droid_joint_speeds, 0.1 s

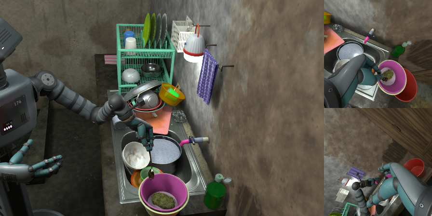R joints 19 33 10 129 -89 63 -105, 393 -83 1196, -9 100 4, 99 9 -10, 96, tips 15 -12 123, 21 106 124, 4 106 125, -13 107 122, -28 104 102. L joints 43 29 -11 107 16 -110 111, 546 270 1041, 59 -37 -71, -14 -92 37, 0, tips 16 -42 124, 17 -55 125, 6 -45 63, -10 -43 56, -22 -42 51. Torso joints 748. Camera 1038 -498 1875, -41 71 -57, 83 55 8

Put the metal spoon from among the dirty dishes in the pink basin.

[0.00, 0.00, 0.00, 0.00, 0.00, 0.00, 0.01, 0.00, 0.000, 0.000, 0.000, 0.000, 0.000, 0.000, 0.000, 0.000, 0.000, 0.000, 0.000, 0.000, 0.000, 0.000, 0.000, 0.41, -0.40, -0.24, -0.69, -0.30, 0.00, 0.38, 1.00, 0.000, 0.000, 0.000, 0.000, 0.000, 0.000, 0.000, 0.000, 0.000, 0.000, 0.000, 0.000, 0.000, 0.000, 0.000, -0.002]
